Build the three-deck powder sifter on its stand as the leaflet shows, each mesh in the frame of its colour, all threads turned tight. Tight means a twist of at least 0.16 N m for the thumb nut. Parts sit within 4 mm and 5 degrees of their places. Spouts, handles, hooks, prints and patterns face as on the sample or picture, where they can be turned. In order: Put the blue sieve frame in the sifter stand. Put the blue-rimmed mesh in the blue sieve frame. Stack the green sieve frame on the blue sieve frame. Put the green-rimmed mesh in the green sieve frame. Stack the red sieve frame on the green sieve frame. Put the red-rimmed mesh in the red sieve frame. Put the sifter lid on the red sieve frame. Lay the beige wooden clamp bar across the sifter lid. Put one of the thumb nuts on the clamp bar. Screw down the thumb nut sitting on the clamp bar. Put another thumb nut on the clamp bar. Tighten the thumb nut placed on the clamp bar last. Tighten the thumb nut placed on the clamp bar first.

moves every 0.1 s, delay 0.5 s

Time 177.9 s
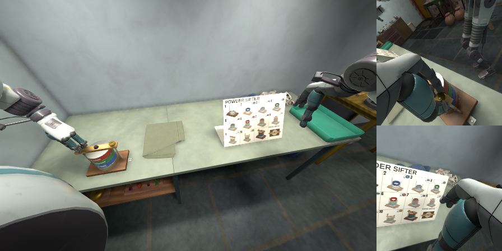C545 R618580351500600500541500591119t521486652i530630654m506630655e654568230 L366621335500600501405500532015t527462653i529422654m505429653e353479282 E525545

hold
Lt489468486
hold
hold
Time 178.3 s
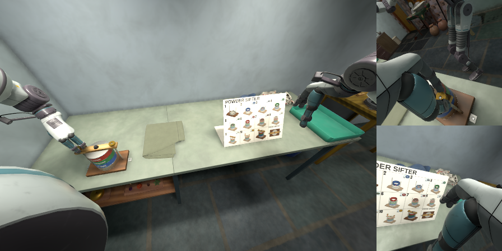C545 R618580351500600500541500591119t521486652i530630654m506630655e654568230 L366621335501600501413500550014t530461653i529422655m505431653e353480284 E525545

L500500499500497500500t495481494i499516495m501505498
L500500499500493500500t499497499i500503499m500501499
L500500499500492500500t500501500i500499500m500499500
L500500499500492500500
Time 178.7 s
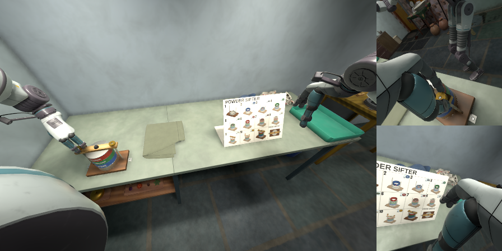C545 R618580351500600500541500591119t521486652i530630654m506630655e654568230 L366621335500600501412500548014t529461653i531422655m505430653e354480284 E525545

L500500499500494500500t500500499i500499500m500499500
L500500500500495500500t500500499i500499500m500499500
L500499500500500500500t500503500i500496500m500496500
L500497499500504500500t497507501i499492500m500487500
